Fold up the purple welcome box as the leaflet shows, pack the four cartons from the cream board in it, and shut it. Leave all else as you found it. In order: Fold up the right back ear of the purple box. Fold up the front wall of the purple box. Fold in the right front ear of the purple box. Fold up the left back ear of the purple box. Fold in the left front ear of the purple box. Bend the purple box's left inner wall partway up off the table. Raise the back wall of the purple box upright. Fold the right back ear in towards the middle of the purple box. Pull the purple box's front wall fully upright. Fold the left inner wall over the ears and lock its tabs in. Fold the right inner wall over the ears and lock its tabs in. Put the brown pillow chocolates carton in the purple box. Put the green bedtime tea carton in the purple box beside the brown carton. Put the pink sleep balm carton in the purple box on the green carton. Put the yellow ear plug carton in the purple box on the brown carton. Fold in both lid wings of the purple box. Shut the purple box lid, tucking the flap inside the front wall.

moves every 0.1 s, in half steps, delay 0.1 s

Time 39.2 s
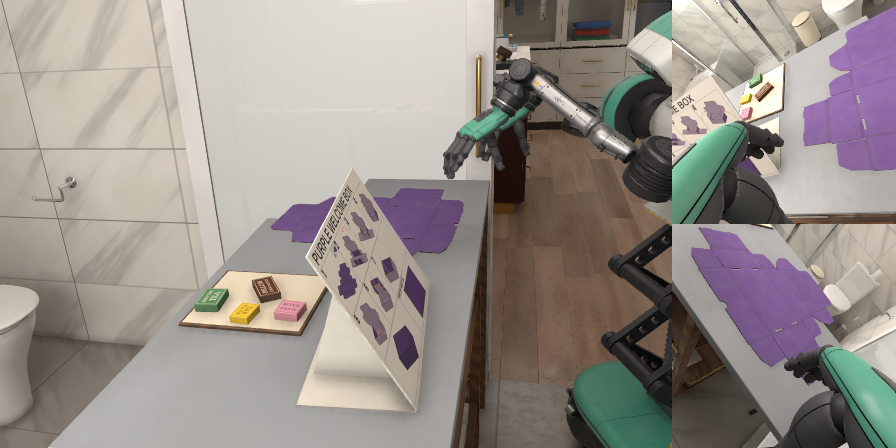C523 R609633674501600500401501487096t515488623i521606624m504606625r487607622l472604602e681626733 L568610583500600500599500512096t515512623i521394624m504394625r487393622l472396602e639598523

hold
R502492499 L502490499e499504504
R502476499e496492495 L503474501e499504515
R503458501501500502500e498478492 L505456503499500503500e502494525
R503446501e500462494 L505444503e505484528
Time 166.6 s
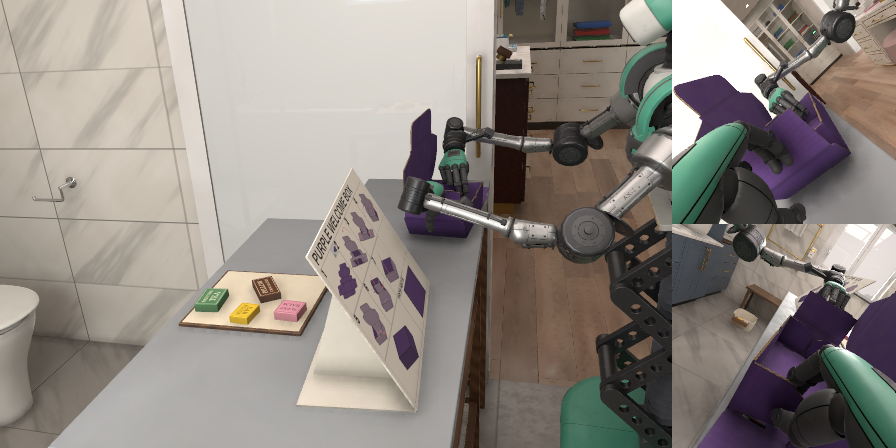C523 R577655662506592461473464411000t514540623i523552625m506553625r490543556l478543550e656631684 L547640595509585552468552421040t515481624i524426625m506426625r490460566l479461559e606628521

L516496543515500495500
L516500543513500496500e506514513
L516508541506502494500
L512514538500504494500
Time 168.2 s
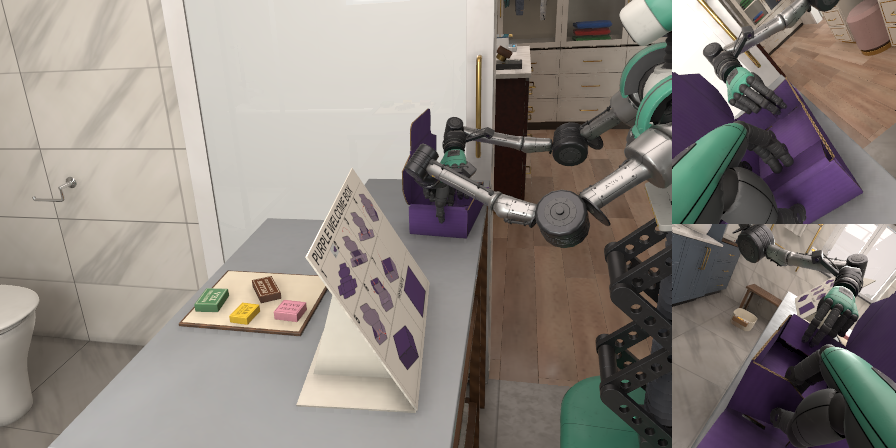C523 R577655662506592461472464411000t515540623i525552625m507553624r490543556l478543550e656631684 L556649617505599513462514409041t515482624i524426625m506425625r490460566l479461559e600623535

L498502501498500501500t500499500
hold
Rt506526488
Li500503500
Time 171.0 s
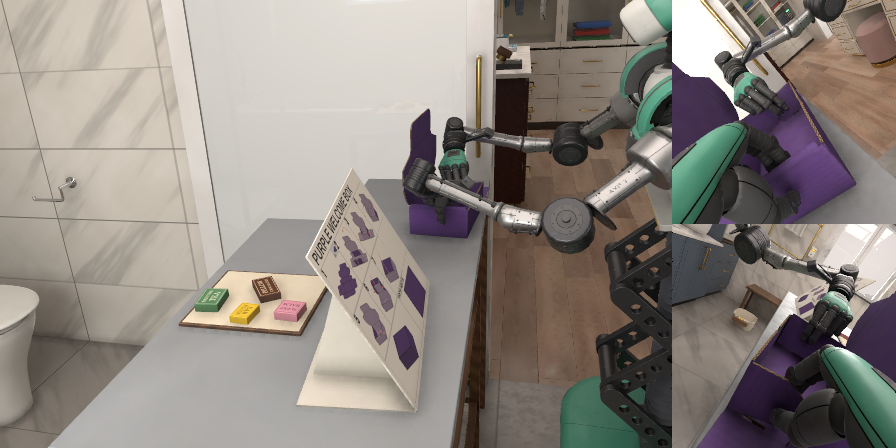C523 R577655662506592461472464411000t515540624i525552625m507553624r490543556l478543550e656631684 L555650614510596525463527411012t516467623i524440624m507440623r490458558l479459553e602627532

L500522506483500506500t502477491i498511496r500499499l500500499
Rt507526488i495487494m498484490 L502526506483500506500
L502530506483500506500t502476490i498510496m499508497r500500499l500499499
L501534508483500506500t503476490m499508497r499500499
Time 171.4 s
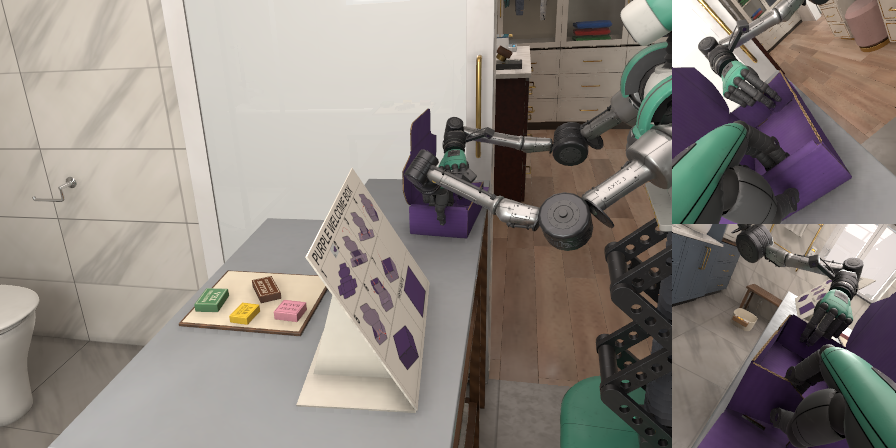C523 R577655662506592461473464411000t514540623i523552625m505553624r490543556l478543550e656631684 L555651614505599514462515409006t515464622i523443623m506443622r490457557l478458552e601625533

L501534508487500504500
hold
hold
hold
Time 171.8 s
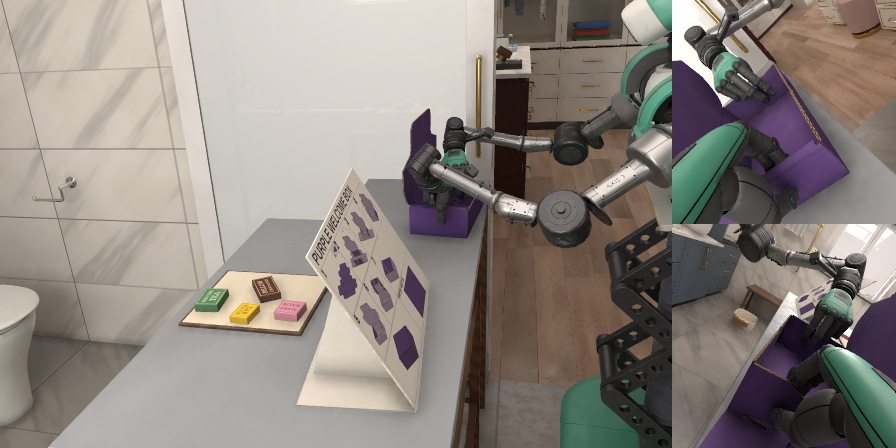C523 R577655662506592461473464411000t514540623i523552625m505553624r489543556l478543550e656631684 L555651614502599510462511408004t516463622i523444623m506444622r489457556l478458551e600624533

L502534506t502480492i499506498m500505498r500500499
Ri497486493m500485491 Lt502484494i499504499m500503499
L502536506t501487496i500502500m500502500
Lt501489497i500501500m500501500
Ri500485493m498484490 Lt501490497m500500501
Lt500490497i499500500
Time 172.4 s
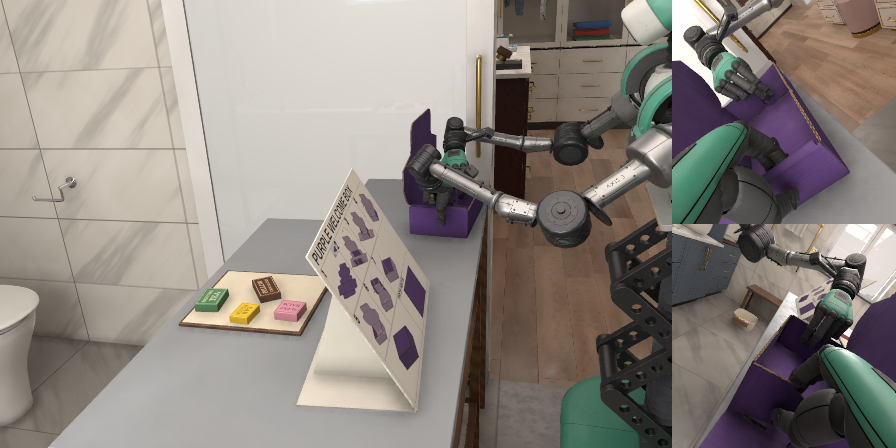C523 R577655662506592461473464411000t514540623i520552625m507553624r489543556l478543550e656631684 L555652614502599510462510408007t516465622i523444623m506443622r489456555l478458551e600624533

Lt500491497m500499500
L501534504t500491498
Ri497486494m500484491 Lt500491498i501500500
Lt500491498
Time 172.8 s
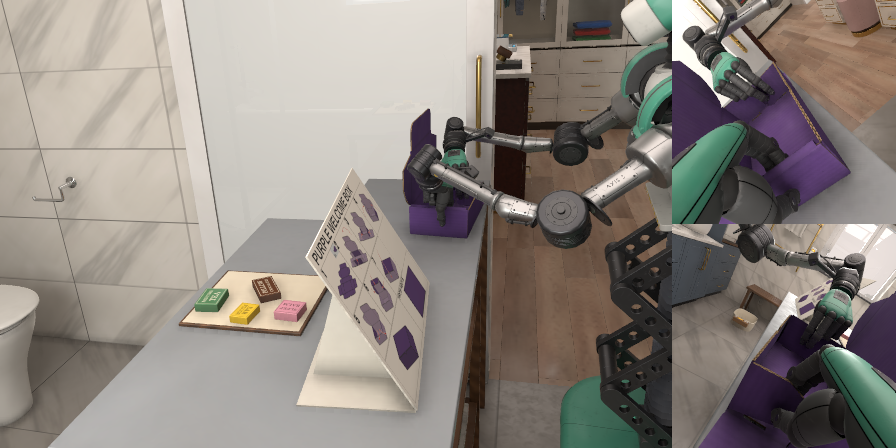C523 R577655662506592461472464411000t514540623i523552625m505553624r489543556l478543550e656631684 L555652614501599511462510408009t516466623i522443623m506442623r490457554l478458551e601624533

hold
hold
hold
L499526498507500489500t500488497i499501500m500501500r500500502
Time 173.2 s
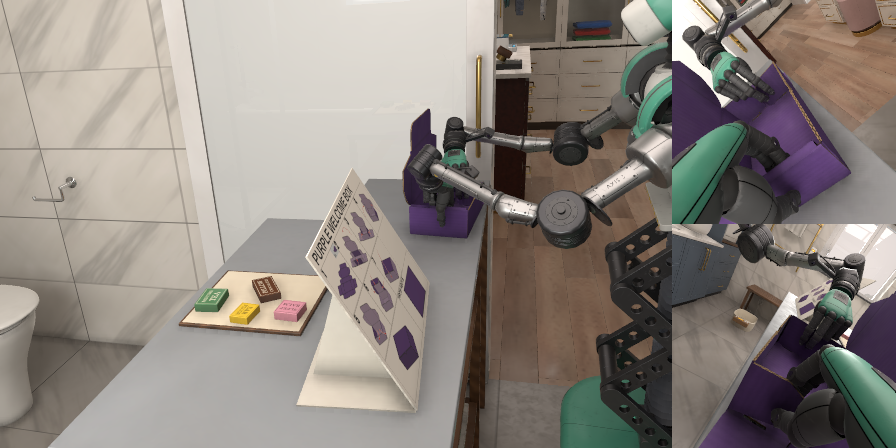C523 R577655662506592461472464411000t514540623i522552625m504553624r489543556l478542550e656631684 L555652615501599511462510408010t516467623i523442624m506442623r490457554l478458551e601624533

L499518496518500486500t502478492i499506498m499506498e508510491
L498512494522500484500t502474490i498508497m499508497
L496508493524500484500t503472488i499510496m499509496
L496502493524498484500t503471488i499508497
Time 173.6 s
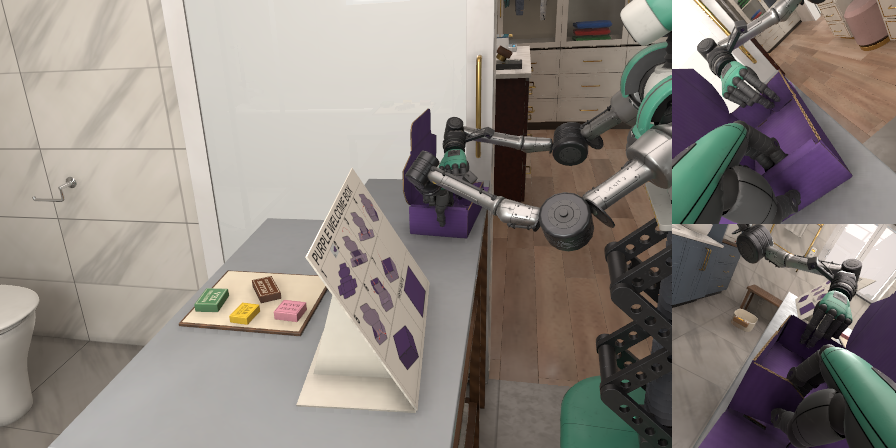C523 R577655662506592461473464411000t514540623i522552625m504553624r489543556l478543550e656631684 L555651614507597523462524411006t515466623i522445623m505445622r489455557l478458551e602626531

L496498493525498486500t503472488
Rt506526488m501485491 L496496495m500507496
L497498499506498494500i498509496m500508495
Lt503474488m500509495
